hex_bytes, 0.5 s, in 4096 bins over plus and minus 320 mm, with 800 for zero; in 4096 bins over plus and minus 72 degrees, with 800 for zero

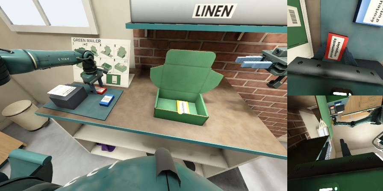R 369 145 347, -98 8 20, -20 2 -98, 32. L -292 383 486, 0 100 -1, -32 -1 -95, 54. Base. Head 10 42. Camera 406, 0 67 74, 100 0 0

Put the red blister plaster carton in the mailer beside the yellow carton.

800800800800800800B529758246658047FD9BD8AE800800800800800
